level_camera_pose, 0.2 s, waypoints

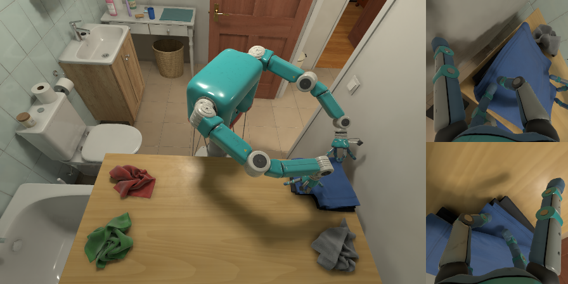R 504 978 415, 0 100 0, 4 0 100, 30, tips 0 -21 123, 93 0 111, 0 22 123, -95 0 110. L 746 972 563, 5 67 -74, 7 -74 -67, 4, tips 0 8 123, 92 0 112, 0 -9 123, -96 0 108. Base. Camera 1881, 4 82 57, 100 -4 0
R626745354500600500504500600030t500500500i500500500m500500500r500500500 L686743391505567426507426433004t500500500i500500500m500500500r500500500 B500500500

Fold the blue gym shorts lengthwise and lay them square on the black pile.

R626744354500600500504500600029t500501499i503500497m500499500r498500498 L686745391506567426507426433004i504500496
